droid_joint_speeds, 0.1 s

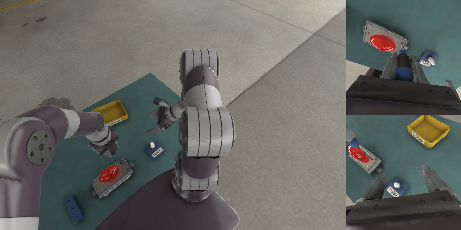R joints 41 8 64 95 81 48 17, 385 -257 179, 51 52 -68, 72 -69 1, 85. L joints -37 22 31 93 -1 31 -127, 377 -49 197, 3 -2 -100, 25 -97 2, 30. Torso joints 872. Base. Camera -4 -50 857, 43 -38 -82, -66 -75 0

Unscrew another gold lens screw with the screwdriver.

[0.00, 0.00, 0.00, 0.00, 0.00, 0.00, 0.00, 0.09, 0.03, 0.01, 0.00, -0.02, 0.14, 0.04, -2.15, 0.78, 0.000, 0.000, 0.000, 0.00]
